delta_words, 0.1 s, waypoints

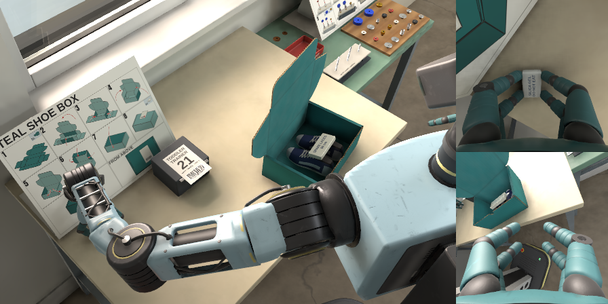R 568 934 810, -69 67 28, 68 47 56, 35, tips 19 -25 131, 19 25 131, -19 25 131, -19 -25 131. L -310 1071 577, 1 100 0, 100 -1 -2, 26, tips 18 20 130, 19 -22 130, -19 -21 130, -19 21 130. Base. Camera 1866, 1 79 61, 100 -1 0

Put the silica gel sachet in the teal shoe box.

R tipaway 0 open 1t500500500i500500500m500500499r500500500 L up 15 close 15t500493498i500512496m500513496r500487496 B500500500
